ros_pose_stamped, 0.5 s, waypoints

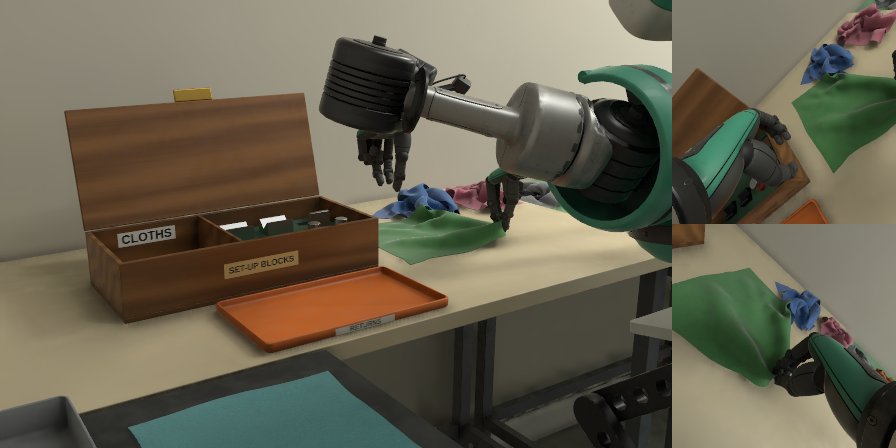R 518 -60 40, 1 0 -100, 100 1 1, 0, tips 15 40 125, 25 50 125, 7 49 126, -10 43 56, -22 42 51. L 537 193 149, 1 -1 -100, -98 19 -2, 36, tips 15 -21 124, 24 -72 125, 6 -72 126, -10 -40 66, -22 -39 59. Base. Camera -514 946 434, 82 -50 -27, -52 -85 -1
right_pose: {position: {x: 0.5184, y: -0.0597, z: 0.0403}, orientation: {x: 0.705, y: 0.709, z: 0.003, w: 0.002}}
right_gripper: {position: 0.0000}
right_thumb: {thumb_x: 0.0148, thumb_y: 0.0397, thumb_z: 0.1249}
right_index: {index_x: 0.0246, index_y: 0.0500, index_z: 0.1253}
right_middle: {middle_x: 0.0067, middle_y: 0.0490, middle_z: 0.1263}
right_ring: {ring_x: -0.0099, ring_y: 0.0426, ring_z: 0.0556}
right_little: {little_x: -0.0218, little_y: 0.0417, little_z: 0.0506}
left_pose: {position: {x: 0.5372, y: 0.1927, z: 0.1494}, orientation: {x: -0.637, y: 0.771, z: -0.008, w: 0.003}}
left_gripper: {position: 0.0360}
left_thumb: {thumb_x: 0.0148, thumb_y: -0.0211, thumb_z: 0.1239}
left_index: {index_x: 0.0238, index_y: -0.0718, index_z: 0.1251}
left_middle: {middle_x: 0.0065, middle_y: -0.0723, middle_z: 0.1258}
left_ring: {ring_x: -0.0099, ring_y: -0.0403, ring_z: 0.0664}
left_little: {little_x: -0.0215, little_y: -0.0386, little_z: 0.0592}
base: {forward: 0.0000, left: 0.0000, turn_left: 0.000}

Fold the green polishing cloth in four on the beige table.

right_pose: {position: {x: 0.4765, y: -0.0912, z: 0.0373}, orientation: {x: 0.705, y: 0.710, z: 0.001, w: 0.001}}
right_thumb: {thumb_x: 0.0216, thumb_y: 0.0834, thumb_z: 0.0986}
right_index: {index_x: 0.0179, index_y: 0.0301, index_z: 0.1147}
right_middle: {middle_x: 0.0028, middle_y: 0.0272, middle_z: 0.1117}
right_ring: {ring_x: -0.0100, ring_y: 0.0421, ring_z: 0.0562}
right_little: {little_x: -0.0210, little_y: 0.0409, little_z: 0.0514}
left_pose: {position: {x: 0.4986, y: 0.1496, z: 0.1391}, orientation: {x: -0.657, y: 0.754, z: -0.001, w: 0.000}}
left_gripper: {position: 0.0365}
left_thumb: {thumb_x: 0.0149, thumb_y: -0.0209, thumb_z: 0.1239}
left_index: {index_x: 0.0238, index_y: -0.0721, index_z: 0.1253}
left_middle: {middle_x: 0.0065, middle_y: -0.0723, middle_z: 0.1248}
left_ring: {ring_x: -0.0099, ring_y: -0.0403, ring_z: 0.0666}
left_little: {little_x: -0.0213, little_y: -0.0386, little_z: 0.0592}
